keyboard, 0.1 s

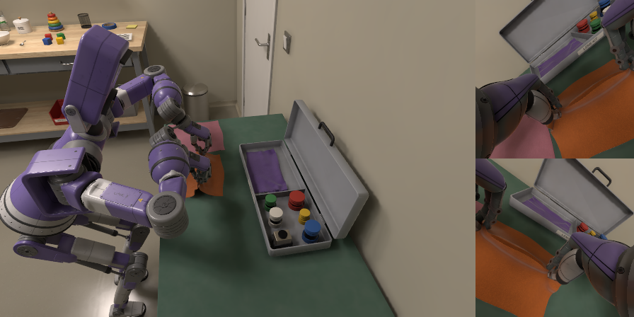R -135 751 784, 0 100 0, 100 0 7, 0, tips 16 36 124, 24 47 125, 5 47 125, -10 43 56. L -148 754 953, 1 100 0, -100 1 -7, 0, tips 16 -39 124, 24 -53 126, 6 -51 125, -10 -44 55. Base. Camera 1613, 0 64 77, 100 0 0

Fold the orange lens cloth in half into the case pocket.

R> d2 r9 s1 q1 L> a1 r9 s1 q1 thumb 0 -1 -1
